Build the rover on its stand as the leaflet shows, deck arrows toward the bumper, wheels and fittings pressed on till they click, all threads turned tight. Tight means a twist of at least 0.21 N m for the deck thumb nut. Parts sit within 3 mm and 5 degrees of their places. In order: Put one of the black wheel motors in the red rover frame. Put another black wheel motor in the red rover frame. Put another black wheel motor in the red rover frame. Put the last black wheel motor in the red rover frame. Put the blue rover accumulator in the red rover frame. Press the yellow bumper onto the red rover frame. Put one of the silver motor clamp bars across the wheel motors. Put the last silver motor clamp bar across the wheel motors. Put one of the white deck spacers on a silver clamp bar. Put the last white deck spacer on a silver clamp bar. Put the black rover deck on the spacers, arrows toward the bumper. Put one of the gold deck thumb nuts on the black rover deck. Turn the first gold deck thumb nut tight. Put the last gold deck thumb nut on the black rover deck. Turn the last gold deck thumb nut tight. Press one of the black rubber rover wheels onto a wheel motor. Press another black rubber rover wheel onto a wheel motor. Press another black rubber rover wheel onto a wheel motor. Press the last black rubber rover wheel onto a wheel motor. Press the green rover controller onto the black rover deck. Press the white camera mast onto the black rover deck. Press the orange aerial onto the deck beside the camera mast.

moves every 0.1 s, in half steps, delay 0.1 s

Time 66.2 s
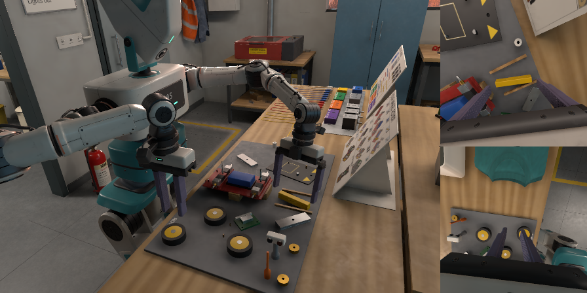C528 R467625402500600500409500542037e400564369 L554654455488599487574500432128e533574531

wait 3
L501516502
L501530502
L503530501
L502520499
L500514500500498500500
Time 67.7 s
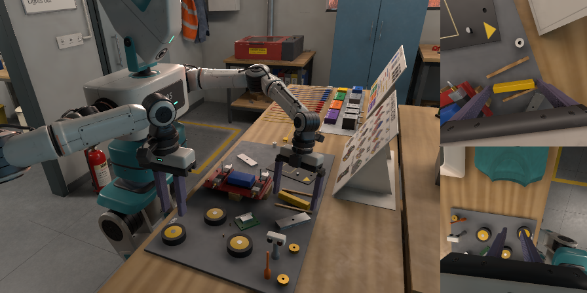C528 R467625402500600500409500542037e400564369 L554661456488599487574500433128e533578531

hold
L500500500500500500460
L500500500500500500490
L500500500500500500490
L500500500500500500490
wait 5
L500490500
L500478500
L500460500
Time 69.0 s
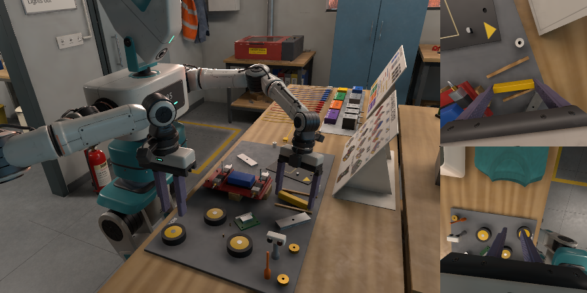C528 R468625402500600500409500542037e400564369 L554660456488599487574500433109e533577531

L500444500e497466504
L500424500e495456504
L495406503500504500500e495452507
L475404512500514500500e495450522
L450414526500528500500e498452537
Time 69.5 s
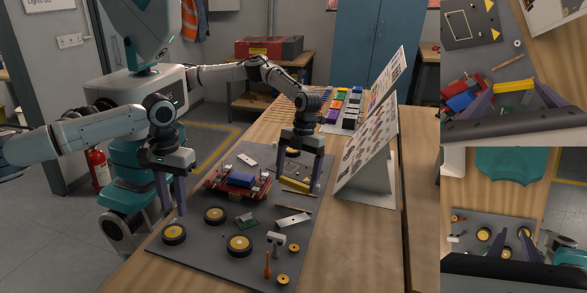C528 R467625402500600500409500542037e400564369 L553640456489599487573499431109e532565534

L421446540501542502500e501462548
L401478552501552502500e503476554
L393494555501558502500e504486549
L393498555501558502500e502492541
L393498555501558502500e500492533
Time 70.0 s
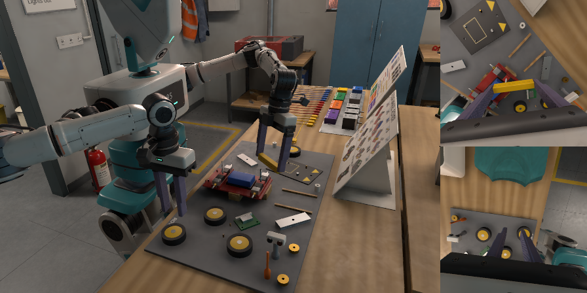C528 R467625402500600500409500542037e400564369 L529630468485599493535499406109e532558548

L392498556502558504500e500494527
L392498556502558504500e500496518
L395498554501558502500e498494510
L402504551501554502500e498496501
L413514546501548502500e500504491
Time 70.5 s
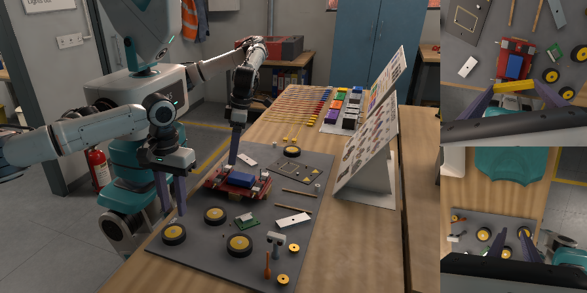C528 R467625402500600500409500542037e400564369 L501629483484599503482500402109e532556553

L436528533501536502500e503510488
L458540520501522502500e504514485
L477548511501512502500
L489552505501506502500
L496554502
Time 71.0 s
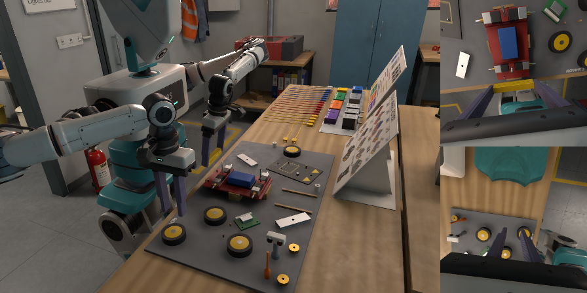C528 R467625402500600500409500542037e400564369 L487639490484598507458500409109e533561550

L498552501
L500540500
L500526500
L500514500
hold
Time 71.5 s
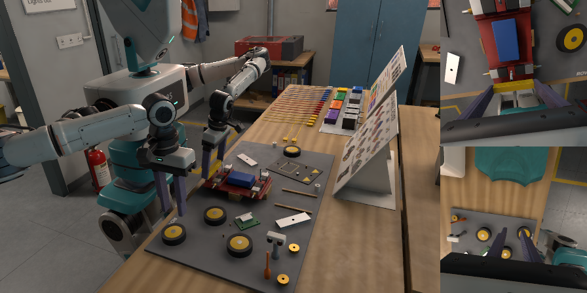C528 R467625402500600500409500542037e400564369 L487650490484598508458500409109e534566548

hold
hold
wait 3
L500502500e499494498
L499506498501500502500
L499508498
